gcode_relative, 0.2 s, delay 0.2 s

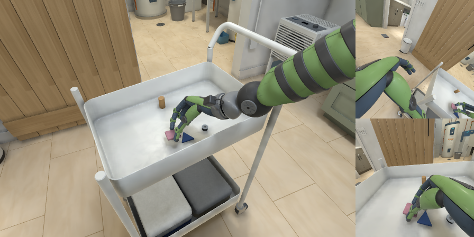R 763 -4 725, 7 61 -79, 100 -1 7, 15, tips 16 18 147, 16 61 144, 6 35 73. L 520 296 921, 53 -58 -61, -63 -76 18, 118, tips 15 27 141, 23 -110 144, 6 -110 144. Camera 368 115 1171, 69 -22 -69, -35 -93 -5

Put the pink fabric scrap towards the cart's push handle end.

T1 G91 G1 X13.2 Y-25.8 Z1.3 A0.1 B0.1 C-7.7 S0.0
T1 M100 (thumb) -0.4 2.6 0.5
T1 M100 (index) -0.3 -2.3 -0.4
T1 M100 (middle) -0.2 0.1 -1.4
